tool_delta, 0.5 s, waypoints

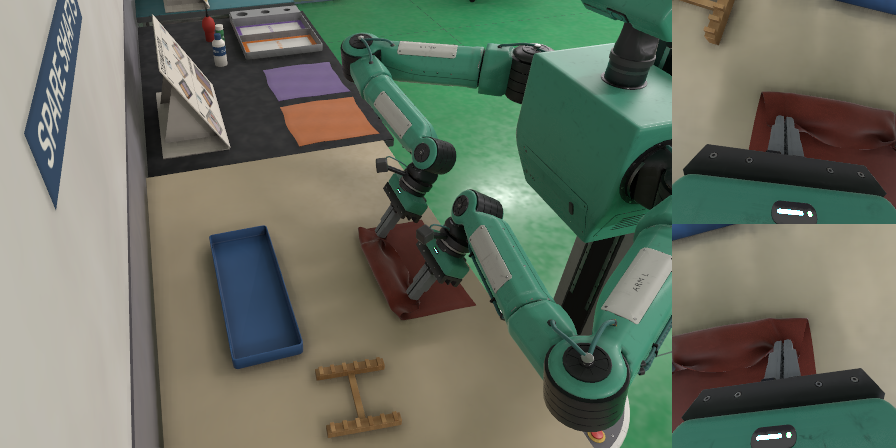R 106 819 946, -48 87 -14, -28 1 96, 2. L 160 821 761, -48 86 -14, -28 0 96, 2. Base. Camera 847, 0 65 76, 100 0 0

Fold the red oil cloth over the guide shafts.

R500500500500501500521 L500500500500500500521 B500500500
